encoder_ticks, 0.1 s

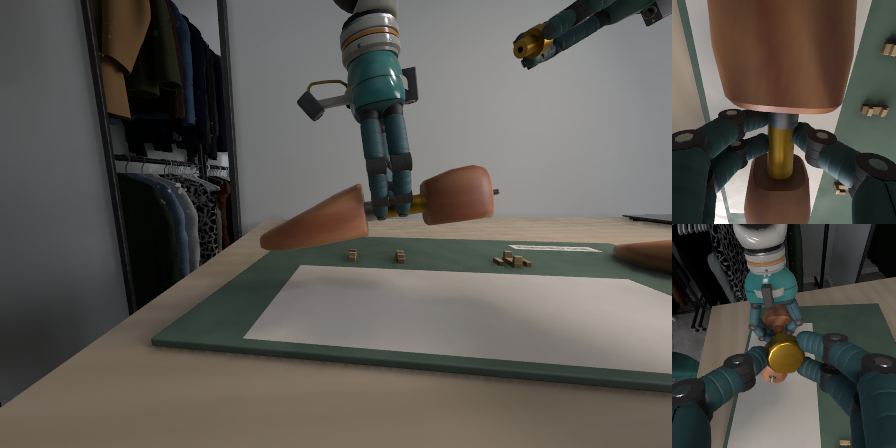R joints 143 101 -102 97 -16 72 -159, 487 -225 294, 2 87 -50, 100 -5 -6, 19, tips 0 -19 145, 12 17 146, -12 17 147. L joints 146 40 -102 95 -58 64 69, 470 -61 118, -1 -16 -99, 99 -12 1, 13, tips 0 13 144, 12 -18 146, -12 -16 146. Torso joints 346. Base. Head 0 10. Camera 183 0 144, 98 0 -18, 0 -100 0
3670,3193,886,3148,1866,2863,245,19,0,-19,145,12,17,146,-12,17,147,3713,2503,886,3127,1387,2777,2830,13,0,13,144,12,-18,146,-12,-16,146,346,0,0,2048,2048,2163

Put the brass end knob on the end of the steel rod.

3720,3177,821,3172,1876,2822,238,4,0,3,135,12,-5,136,-12,4,143,3695,2611,917,3171,1406,2757,2792,0,0,-19,123,12,10,133,-12,10,133,347,0,0,2048,2047,2163
